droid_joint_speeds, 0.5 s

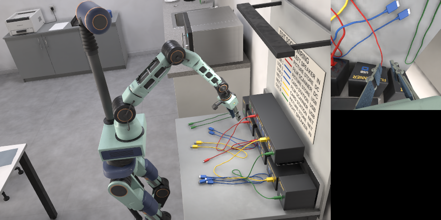R joints -12 45 8 98 2 16 -20, 611 222 85, 32 22 -92, -56 83 0, 32. Torso joints 396. Base. Camera 313 -1231 1160, -6 83 -55, 99 -2 -13

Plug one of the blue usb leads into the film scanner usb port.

[0.69, 0.15, 0.75, 0.02, -0.37, 0.35, -1.15, 0.77, 0.000, 0.000, 0.000, 0.000]
